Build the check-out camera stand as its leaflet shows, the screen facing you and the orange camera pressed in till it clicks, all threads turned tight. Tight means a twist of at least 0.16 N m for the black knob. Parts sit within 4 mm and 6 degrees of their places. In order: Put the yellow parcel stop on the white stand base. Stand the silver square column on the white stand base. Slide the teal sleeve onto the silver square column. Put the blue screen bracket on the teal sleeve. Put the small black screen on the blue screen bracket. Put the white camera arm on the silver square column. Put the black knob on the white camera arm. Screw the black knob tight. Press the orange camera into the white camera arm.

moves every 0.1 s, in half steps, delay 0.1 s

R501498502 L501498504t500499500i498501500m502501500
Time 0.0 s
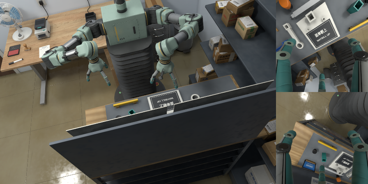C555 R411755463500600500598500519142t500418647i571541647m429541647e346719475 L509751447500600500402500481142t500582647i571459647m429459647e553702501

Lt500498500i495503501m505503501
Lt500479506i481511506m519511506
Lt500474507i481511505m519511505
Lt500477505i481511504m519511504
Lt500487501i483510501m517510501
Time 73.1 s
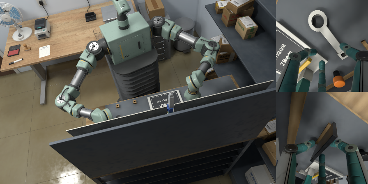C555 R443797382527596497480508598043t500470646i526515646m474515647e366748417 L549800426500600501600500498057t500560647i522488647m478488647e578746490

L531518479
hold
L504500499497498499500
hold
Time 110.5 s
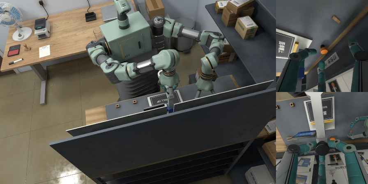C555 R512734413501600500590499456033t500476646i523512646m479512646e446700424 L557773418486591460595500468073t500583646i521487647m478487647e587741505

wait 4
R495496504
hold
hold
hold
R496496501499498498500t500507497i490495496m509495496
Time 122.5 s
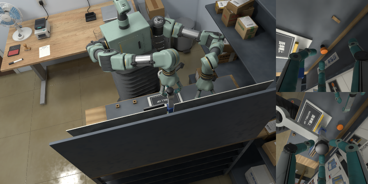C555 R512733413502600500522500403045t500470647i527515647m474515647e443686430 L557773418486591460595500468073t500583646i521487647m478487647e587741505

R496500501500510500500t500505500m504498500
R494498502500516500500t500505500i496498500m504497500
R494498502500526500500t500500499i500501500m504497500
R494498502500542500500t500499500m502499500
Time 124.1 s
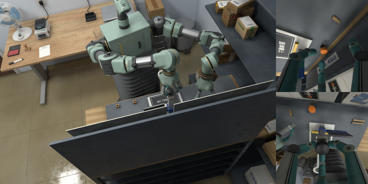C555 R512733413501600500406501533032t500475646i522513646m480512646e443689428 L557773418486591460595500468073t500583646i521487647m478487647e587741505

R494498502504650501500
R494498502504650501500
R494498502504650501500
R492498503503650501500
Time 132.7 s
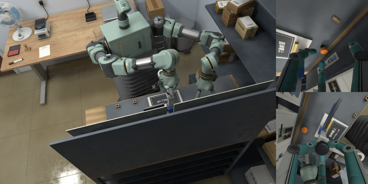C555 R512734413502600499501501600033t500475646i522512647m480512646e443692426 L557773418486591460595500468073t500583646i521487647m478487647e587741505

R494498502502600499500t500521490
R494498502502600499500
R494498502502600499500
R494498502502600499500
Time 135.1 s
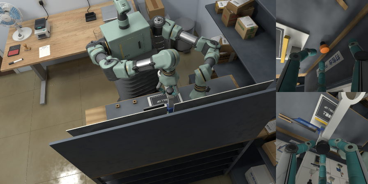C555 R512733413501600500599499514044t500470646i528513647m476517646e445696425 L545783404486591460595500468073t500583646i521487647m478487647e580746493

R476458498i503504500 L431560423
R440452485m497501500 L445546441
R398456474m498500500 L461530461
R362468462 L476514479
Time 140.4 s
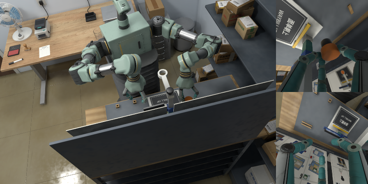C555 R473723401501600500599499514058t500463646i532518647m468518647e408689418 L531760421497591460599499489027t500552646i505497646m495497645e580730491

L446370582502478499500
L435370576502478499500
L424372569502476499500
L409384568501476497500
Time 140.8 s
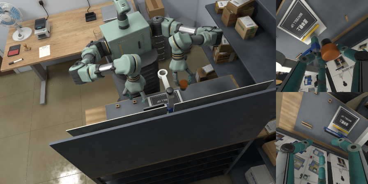C555 R473723401501600500599499514058t500463646i532518647m468518647e408689418 L523740434502592460600499502027t500552646i505497646m495497645e576712490

L394402567501474497500
L389434564499476498500e417408457
L391466559499478498500e420426458
L417498546500484500500e440456468
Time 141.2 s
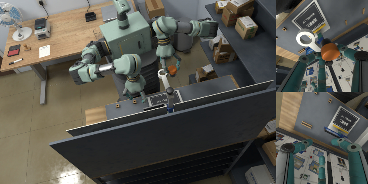C555 R473723401501600500599499514058t500463646i532518647m468518647e408689418 L510726443508592461599497514027t500552646i505497646m495497645e566699484

L445518532e464484475
L474520517
hold
L499502504500500500500
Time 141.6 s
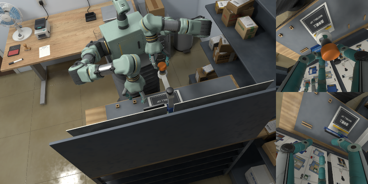C555 R472723401502600500599498514058t500463646i532518647m468518647e408689418 L498727449511592461598497522027t500552646i505497646m495497645e558693480

hold
hold
hold
L499500503
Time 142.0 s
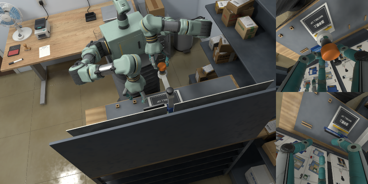C555 R473723401502600500599498514058t500463646i532518647m468518647e408689418 L498728450511592462598497522027t500552646i505497646m495497645e558693480

L499504503
L499510504
L499512504498500501500
L499512504
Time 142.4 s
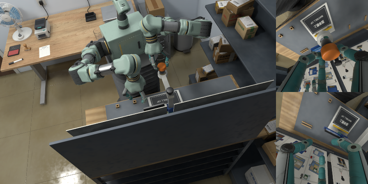C555 R473723401502600500599498514058t500463646i532518647m468518647e408689418 L498729450511592461598497522027t500552646i505497646m495497645e558694479

L499512504
L499512503
L499512503
L501512502
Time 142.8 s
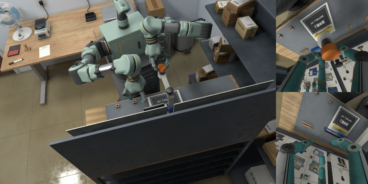C555 R473723401502600500599498514058t500463646i532518647m468518647e408689418 L498731450511591461598498522027t500552646i505497646m495497645e559696479

L501512502
L501512502
L499512503499500498500
L499512503
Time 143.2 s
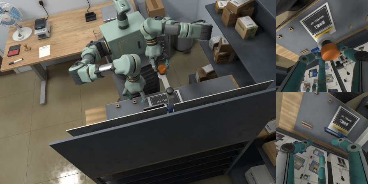C555 R473723401502600500599498514058t500463646i532518647m468518647e408689418 L499733450511591461598498522027t500552646i505497646m495497645e559697478

L499512503
L499512503
L499512503
L499512504
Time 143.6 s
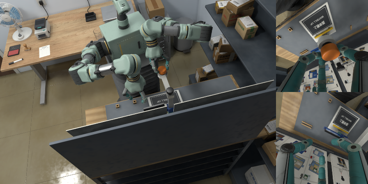C555 R473723401502600500599498514058t500463646i532518647m468518647e408689418 L499736450512591461598497522027t500552646i505497646m495497645e559699477

L499512504
L499512504498500501500
L499512504
L499512504496500499500
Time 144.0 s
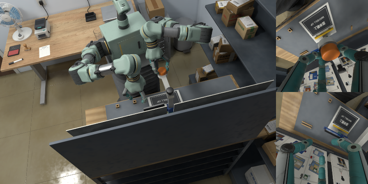C555 R473723401502600500599498514058t500463646i532518647m468518647e408689418 L499739450512591460598497522027t500552646i505497646m495497645e559701476

L500514506496500499500
L499514504495500498500
L499516504496500499500
L499518504496500499500
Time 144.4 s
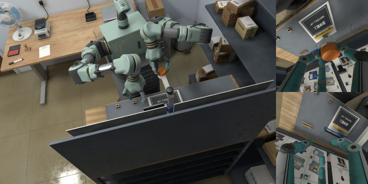C555 R472723401502600500599498514058t500463646i532518647m468518647e408689418 L498740450512590458598497522026t500552646i505497646m495497645e559701476

L499520504
L501522504498500501500
L501526504498500501500
L501528504498500501500i468519469
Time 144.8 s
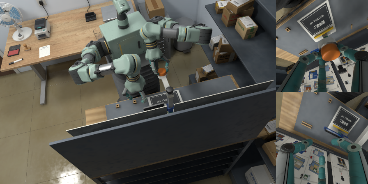C555 R472723401502600500599498514058t500463646i532518647m468518647e408689418 L498741451513588455598497522026t500553646i504497645m494498645e559702476

L501498502500500500500
L504498499
hold
hold
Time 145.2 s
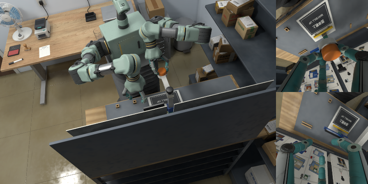C555 R472723401502600500599498514058t500463646i532518647m468518647e408690418 L498740451514588454598496521027t500554646i503498645m493498645e558700476

hold
hold
L502506499
L501500497503500503500
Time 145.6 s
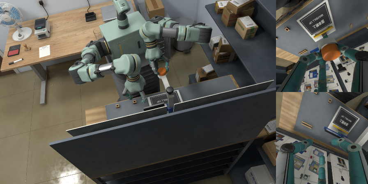C555 R472723401502600500599498514058t500463646i532518647m468518647e408689418 L498740451513588455598496522027t500554646i503498645m494498645e559701476

L503494497505500502500
L503488497508500504500
L503486497
L499486498
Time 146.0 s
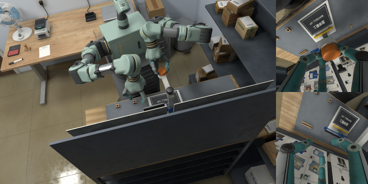C555 R473723401502600500599498514058t500463646i532518647m468518647e408689418 L499739450512590457598497521027t500553646i504498646m494498645e559701477

hold
hold
hold
hold
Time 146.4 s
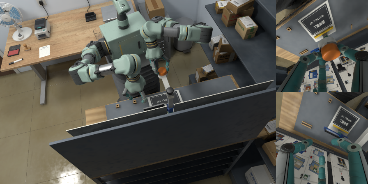C555 R473723401502600500599498514058t500463646i532518647m468518647e408689418 L498738450512590458598497521027t500553646i504497646m494498645e559700477

hold
L501498502t500514500i499501497m502500497
Lt500519498i508496500m492494501
Lt500522496
Lt500515498i509494502m493494502
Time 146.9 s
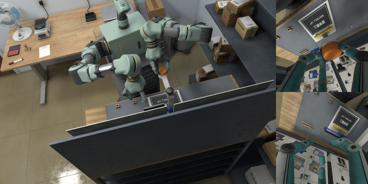C555 R473723401502600500599498514058t500463646i532518647m468518647e408689418 L499738450512590458598497521035t500563646i506498645m493498645e559700477

Lt500499501m496497501
Lt500491503
hold
Lt500495501
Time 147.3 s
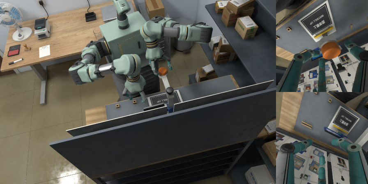C555 R473723401502600500599498514058t500463646i532518647m468518647e408689418 L499738450512590458598497521053t500571645i514492647m486492646e559700477

hold
hold
L499488503514500504500
L498476501528500507500
L499462498544500512500
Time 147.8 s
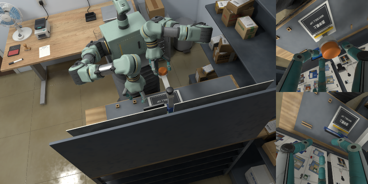C555 R473723401502600500599498514058t500463646i532518647m468518647e408689418 L499738450512590459598497521050t500566646i515492647m485492646e559700477

L501454497554500515500
L506454498557500516500
L513458500552500516500
L527472503536500511500
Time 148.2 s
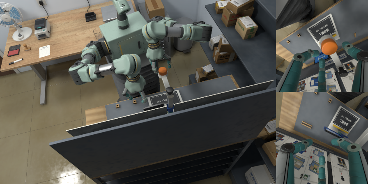C555 R473723401502600500599498514058t500463646i532518647m468518647e408689418 L499732450505599485598499521051t500566646i515492647m485491646e559698477

L541486507
L543504508
L537514508
L522514507
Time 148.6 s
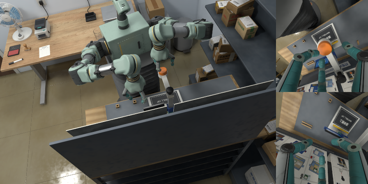C555 R472723401502600500599498514058t500463646i532518647m468518647e408689418 L504729450500600501598500521051t500566646i515492647m485491646e561697480

hold
hold
hold
hold
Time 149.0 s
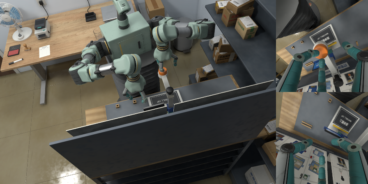C555 R473723401502600500599498514058t500463646i532518647m468518647e408689418 L507731451500600501598500521051t500566646i515492647m485491646e564698482

hold
L501500502
L503504501
L503508501497500499500
L501510504
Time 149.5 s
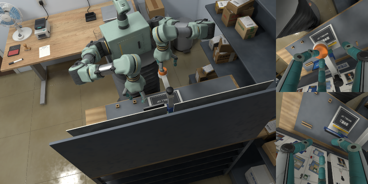C555 R473723401502600500599498514058t500463646i532518647m468518647e408689418 L507732451500600501598500521051t500566646i515492647m485491646e564699482

L499510504496500499500
L500512506496500499500
L498512507496500499500
L498512507496500499500
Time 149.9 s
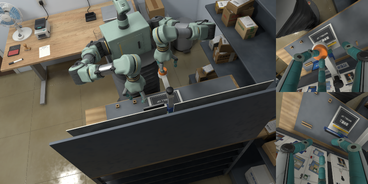C555 R473723401502600500599498514058t500463646i532518647m468518647e408689418 L507734451500600498598500521050t500566646i515492647m486492646e565700482

L498514507i500499500m498499501
L498516507497500499500i500498500m498499502
L500518506497500499500i501497500m498498502
L500520506i501496501m498497503
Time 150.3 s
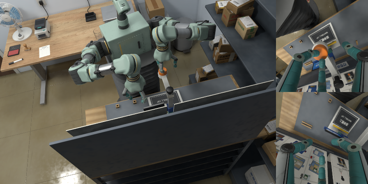C555 R472723401502600500599498514058t500463646i532518647m468518647e408689418 L507735452501600496598500521050t500566646i515492646m485492646e565701482

L500522506497500499500i501495501
L501526508499500498500i502495503m497496504
L500526506499500498500i500501501
L500528506i500502501
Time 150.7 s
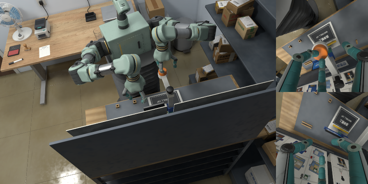C555 R472723401502600500599498514058t500463646i532518647m468518647e408689418 L507736452501600493598500521050t500566646i515491646m486492646e566702482

L500532506502500499500m497497503
L502534506502500499500i501502501
L503498501500500500500
L504496499502500499500i503499502
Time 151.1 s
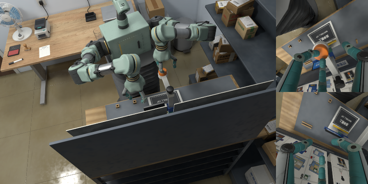C555 R472723401502600500599498514058t500463646i532518647m468518647e408689418 L506737453501600491598501521049t500566646i514493646m485494646e566703482

hold
Li502498500
Li503498500
hold
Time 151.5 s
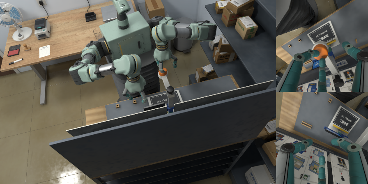C555 R473723401501600500599499514058t500463646i532518647m468518647e408689418 L507735452501600491598501521049t500566646i514492646m486493647e566702482

Li503498501
L501502502506500498500
L502494499508500499500i501500502
L502488499i500501502
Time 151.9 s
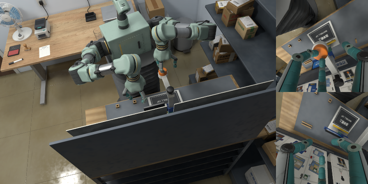C555 R473723401502600500599498514058t500463646i532518647m468518647e408689418 L507735452501600492598500521051t500566646i516490646m486493647e566702482

L499482498509502501500i499503502
L499474498i498504501
L498466501i498505499
L499470503i499502498m499499501
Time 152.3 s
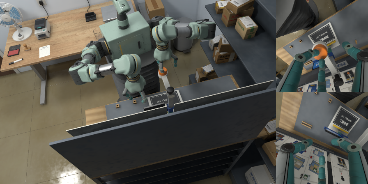C555 R473723401502600500599498514058t500463646i532518647m468518647e408689418 L507732451501600496598500520052t500566646i515493648m483490649e565699482

Li500499498m499499501
Li501497499
L499496503
hold
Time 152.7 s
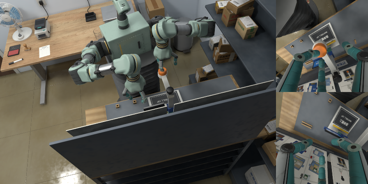C555 R473723401502600500599498514058t500463646i532518647m468518647e408689418 L507729451501600496598500520053t500566646i514492646m482489650e564697483

L501486504
L502466506
L522454514500506500500
L553452524502516499500
L592466538502524499500
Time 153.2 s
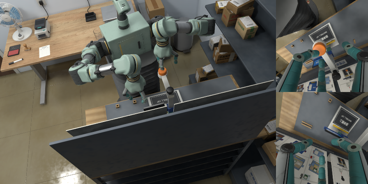C555 R473723401502600500599498514058t500463646i532518647m468518647e408689418 L508726452501600496598500520053t500566646i515492646m482489650e564694485

L623482548504532501500
L635496552504534501500
L630504550504534501500
L608506543504530499500
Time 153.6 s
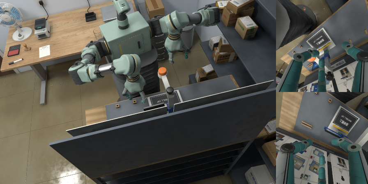C555 R473723401502600500599498514058t500463646i532518647m468518647e408689418 L527722459500600498600500502053t500566646i515492646m482489650e577691505

L581506533502522499500
L550504523502516499500
L525500510
hold
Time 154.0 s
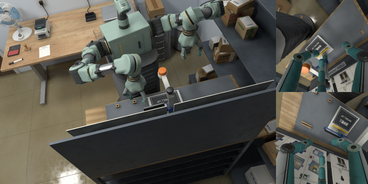C555 R473723401502600500599499514058t500463646i532518647m468518647e408689418 L541723464499600500599501490053t500566646i515492646m482489650e581692515

hold
hold
hold
L497498503
hold
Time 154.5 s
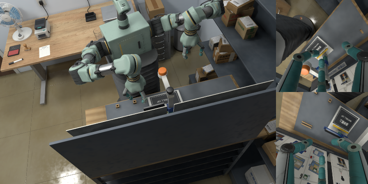C555 R473723401501600500599499514058t500463646i532518647m468518647e408689418 L542723464500600500599500489053t500566646i515492646m482489650e581692515

hold
hold
hold
hold
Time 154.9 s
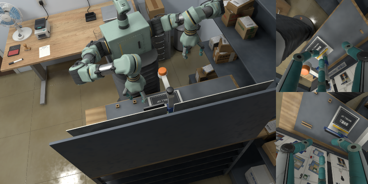C555 R473723401501600500599499514058t500463646i532518647m468518647e408689418 L542723464500600500599500489053t500566646i515492646m482489650e581692515

hold
hold
hold
hold
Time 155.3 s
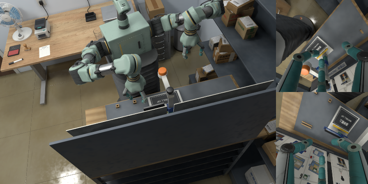C555 R473723401501600500599499514058t500463646i532518647m468518647e408689418 L542723464500600500599500489053t500566646i515492646m482489650e581692515

done
